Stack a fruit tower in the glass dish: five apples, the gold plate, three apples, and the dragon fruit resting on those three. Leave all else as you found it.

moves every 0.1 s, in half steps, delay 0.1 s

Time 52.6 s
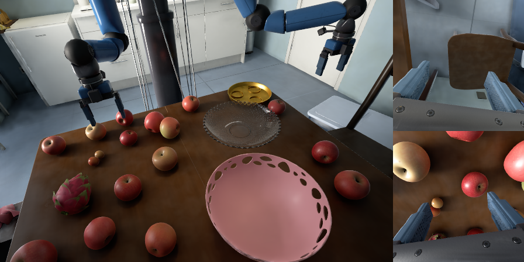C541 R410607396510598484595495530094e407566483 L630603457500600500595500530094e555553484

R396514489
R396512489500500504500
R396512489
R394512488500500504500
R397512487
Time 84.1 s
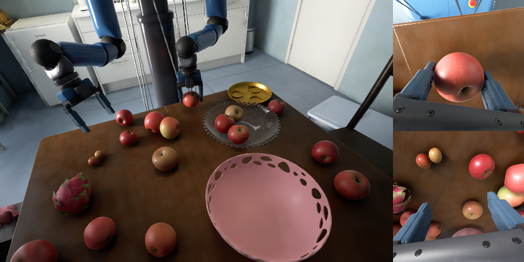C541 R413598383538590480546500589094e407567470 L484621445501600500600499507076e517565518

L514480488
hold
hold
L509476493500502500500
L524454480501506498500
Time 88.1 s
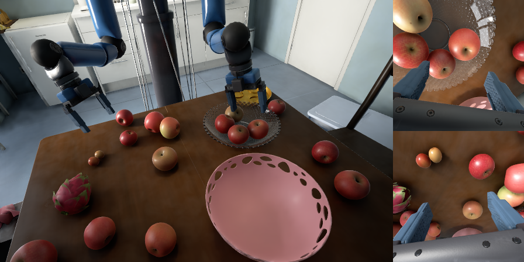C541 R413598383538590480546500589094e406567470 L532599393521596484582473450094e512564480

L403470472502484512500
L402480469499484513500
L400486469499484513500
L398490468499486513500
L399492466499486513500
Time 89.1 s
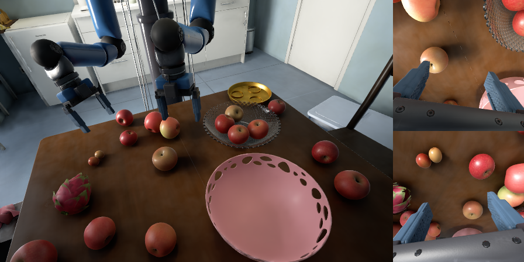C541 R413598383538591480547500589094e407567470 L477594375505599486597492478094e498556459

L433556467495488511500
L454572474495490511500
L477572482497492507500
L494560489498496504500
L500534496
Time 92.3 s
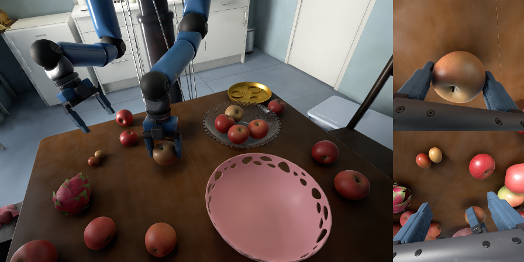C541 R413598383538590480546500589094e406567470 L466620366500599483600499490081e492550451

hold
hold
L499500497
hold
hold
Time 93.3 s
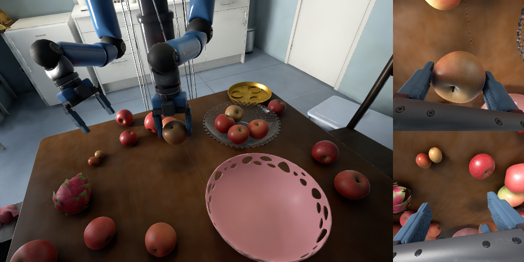C541 R413598383538590480546500589094e407567470 L476605374504598482600496499081e497556460

L597486558502476490500
L600496557502476490500
L600504557503476488500
L598508557503476488500
L600510556502478490500
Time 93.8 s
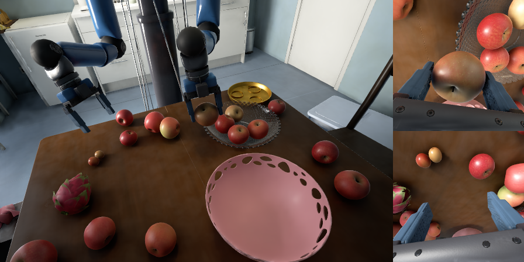C541 R413598383538590480546500589094e407567470 L502602389516598486597487520081e505563474

L600512556502478490500
L600514557505476489500
L598520557505476489500
L595528553505476489500
L587540550505476489500
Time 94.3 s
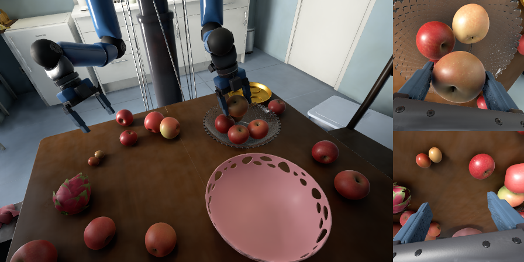C541 R413598383538590480546500589094e406567470 L530606404528596494589477540081e510566486

L577554544504478491500
L553564533505484493500
L529560519502490494500
L512546507
L504528502
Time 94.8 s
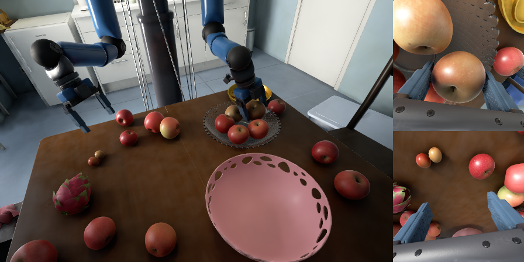C541 R413598383538590480546500589094e406567470 L547621414535594503579469554081e511566491

L500512500500500500500
hold
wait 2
L502502501500500500513
hold
hold
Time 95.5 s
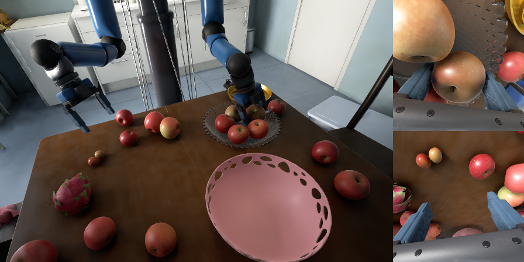C541 R413598383538590480546500589094e406567470 L548624415535594503578469554081e511566491

hold
hold
L500500500
L496484500
L488456502
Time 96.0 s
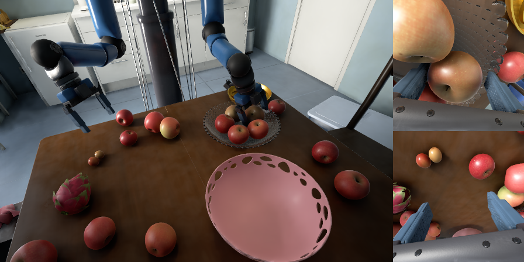C541 R413598383538590480546500589094e407567470 L548625415535594503578469554094e511566491

L482430501499498502500
L477412499
L475418509
L473442528500498500500
L471472553499498502500
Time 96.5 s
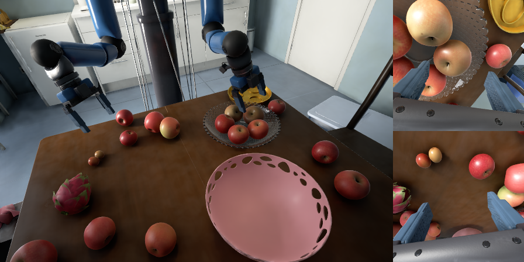C541 R413598383538590480546500589094e407567470 L543606415534594502578470555094e511566492

L469500578501498503500
L468518595501498503500
L469526600499496502500
L470532596
L472538592499498502500
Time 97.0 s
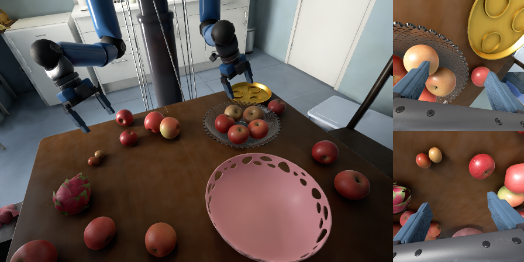C541 R413598383538590480546500589094e407567470 L534606437533594503577472557094e508566513

R500500500 L478542573
L487546547
L495536522
L497518507
hold
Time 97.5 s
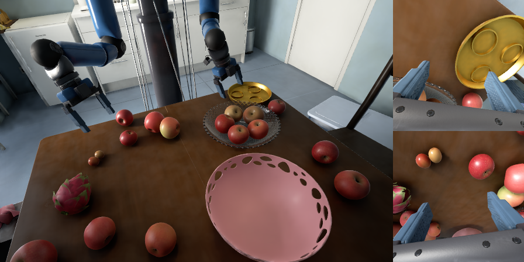C541 R413598383538590480546500589094e407567470 L529617454532595503577472558094e509561532

hold
hold
L506512500500500500460
L511528500500500500460
L512534498500498500460
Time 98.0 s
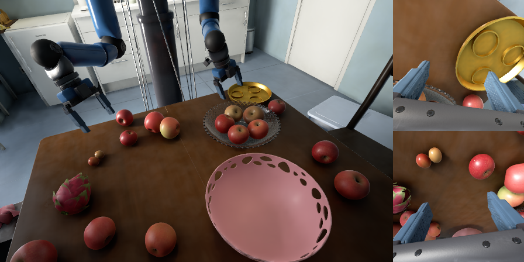C541 R413598383538590480546500589094e407567470 L530619454532595503577472558094e508561532

L512536498
L511532500
L508524501
L506516500500502500460
L504512500500502500460
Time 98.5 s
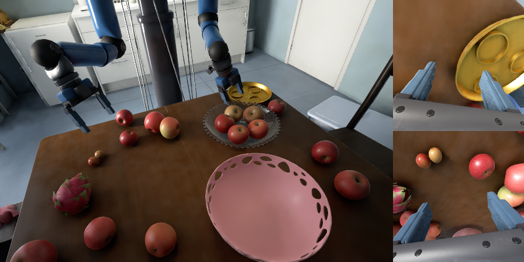C541 R413598383538590480546500589094e407567470 L533628454532595503576472559069e507562531

L504512502500500500470
L504510502
L502506501
hold
hold
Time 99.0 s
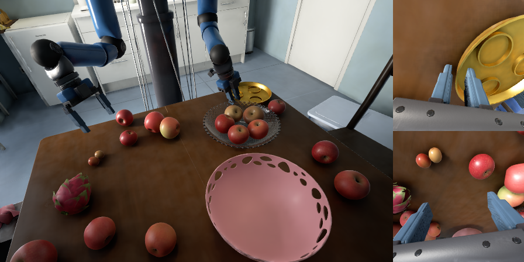C541 R413598383538590480546500589094e407567470 L534631454532595503577472558024e506562531

hold
L500498500500500500476
hold
hold
hold
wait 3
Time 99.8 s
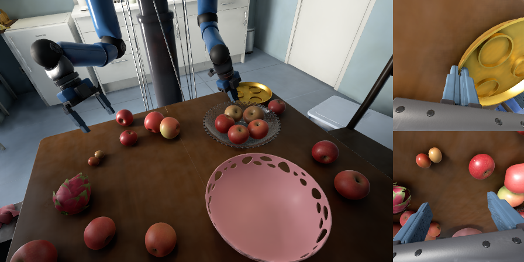C541 R413598383538590480546500589094e407567470 L533631454532595503577473558004e506562531

hold
L500488500
L500466500
L497440492501504498500
L491420481501514498500
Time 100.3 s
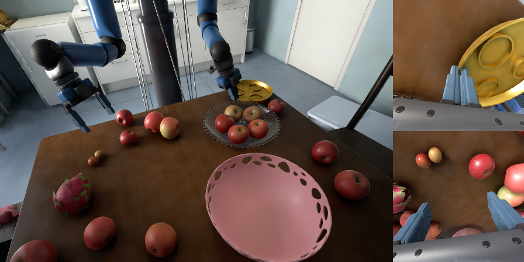C541 R413598383538590480546500589094e407567470 L533626454531595502577473558004e506562531

L489432480502516496500
L494468489
L499492497
L502498501
hold
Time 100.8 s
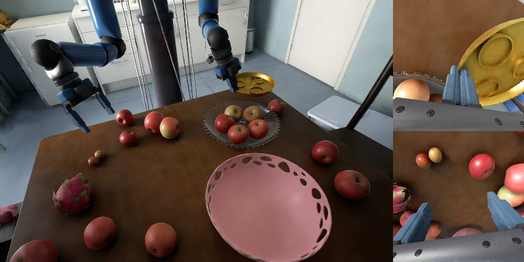C541 R413598383538590480546500589094e407567470 L532615450532595500581473552004e507562530

L493484495501502498500
L480462485502506496500
L466454462503516497500
L457464432503526497500
L452478412503532497500
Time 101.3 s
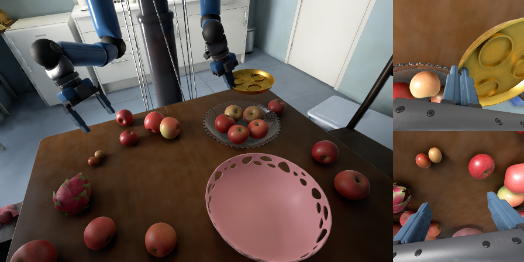C541 R413598383538590480546500589094e407567470 L526608444533594498585472544004e510563526

L449488405501536498500
L451496401501536498500
L453500402502536496500
L458504409502532496500
L463508417501530498500
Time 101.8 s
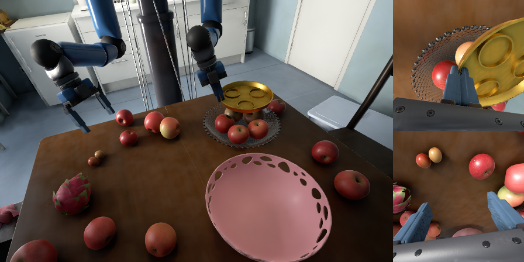C541 R413598383538591480547500589094e407567470 L513606417532594488594470513004e510567503

L473512434501522498500
L489514460499512497500
L497514481499506497500
L505514493
L505510498
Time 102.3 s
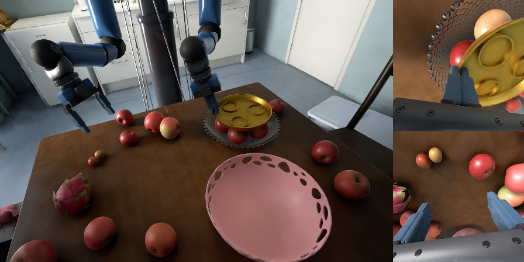C541 R413598383538591480546500589094e407567470 L508611404530594484595470498004e507566491

hold
hold
hold
L504506502500500500540
L504504502500500500540
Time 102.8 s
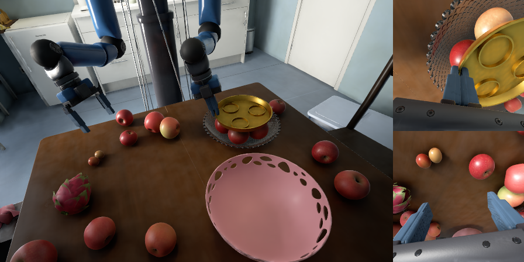C541 R413598383538590480546500589094e407567470 L508611404530594484595469498004e507566491

L503504503500500500540
L501504503500500500540
L500500500500500500540
L500500500501500498540
L500500500501500498539
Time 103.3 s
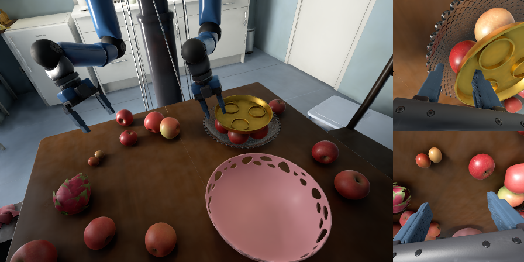C541 R413598383538590480546500589094e407567470 L509612404530594483595470498056e507566492

hold
hold
hold
L502494501
L507474505499500502500
L516454509497502503500
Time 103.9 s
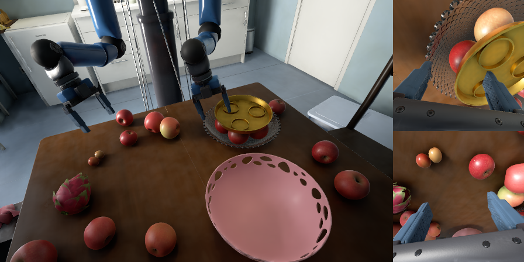C541 R413598383538590480546500589094e407567470 L509611404530594484595469498088e507566491

L541452522494504504500
L566460534492508508500
L581474541491510511500
L586486543488512512500
L588494544486512512500
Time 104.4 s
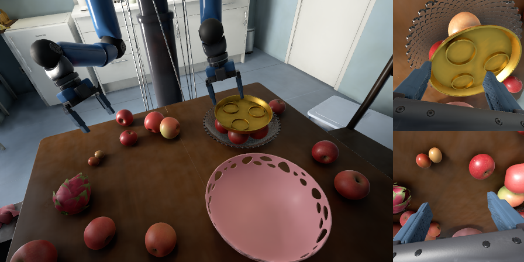C541 R413598383538590480546500589094e407567470 L522601411522595476597476494088e509567502

L587496546488512512500
L585500545488512512500
L586504543489512511500
L588508544489514511500
L588510544490514513500
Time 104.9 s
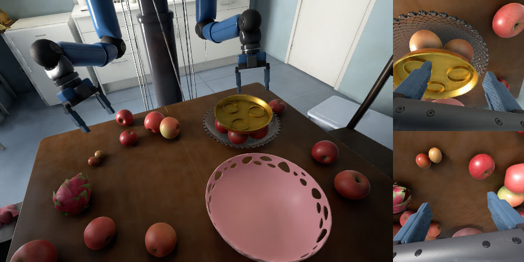C541 R413598383538590480546500589094e407567470 L546600423507593463598487485088e503566511

L587514546490514513500
L585522545491514511500
L581532541491512511500
L571542537493512510500
L546550526497508507500
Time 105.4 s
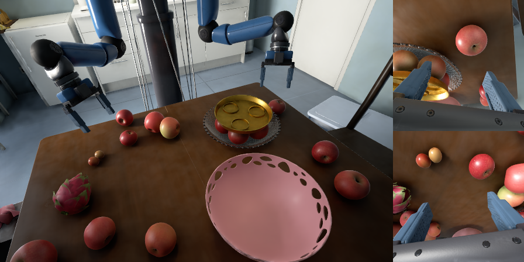C541 R413598383538590480546500589094e407567470 L570606435489588454596497472088e508567502

L521550511498504504500
L507530505
L501510503
hold
hold
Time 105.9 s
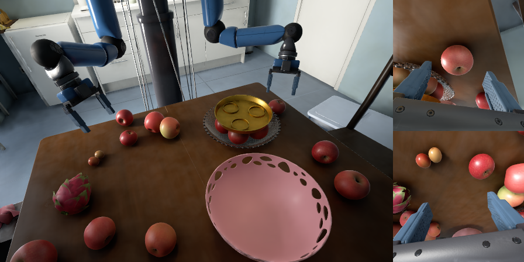C541 R413598383538590480546500589094e407567470 L577615439484587453595500468088e513567499

L492522488500500500495
L486544477
L488550473
L489548474
L492538479500500500495
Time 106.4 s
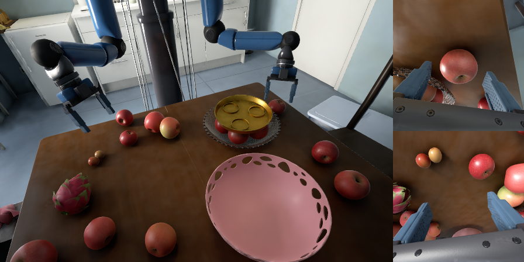C541 R413598383538590480546500589094e407567470 L574623435484587453595500468084e513567499

L495524487
L498510495500500500495
hold
L500500500498500499495
hold
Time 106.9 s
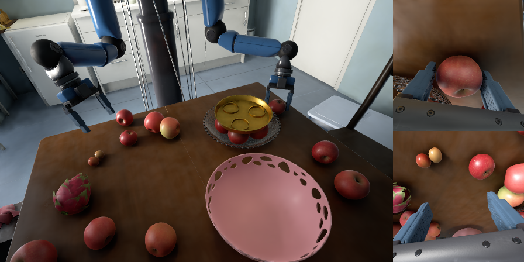C541 R413598383538590480546500589094e407567470 L573629432483587453595501468074e514567498

L500500500500500500495
L500496500
L500474500500500500495
L497446497
L489420491501500498500
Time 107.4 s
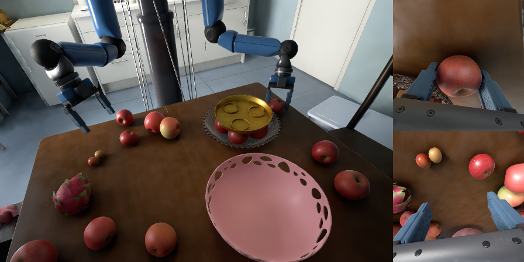C541 R413598383538590480546500589094e407567470 L573627432484586452595500468068e513567499

L483410484501500498505
L486442487
L495480496
L500498500
hold
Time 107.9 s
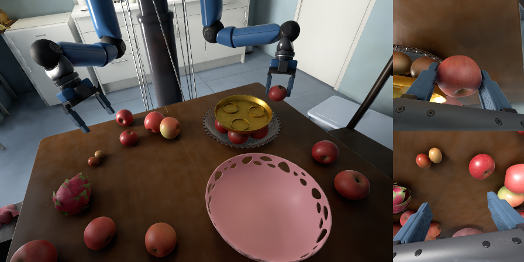C541 R413598383538590480546500589094e407567470 L570611429485587453595499468068e512567499

hold
hold
L495468496
L489440491
L470438474
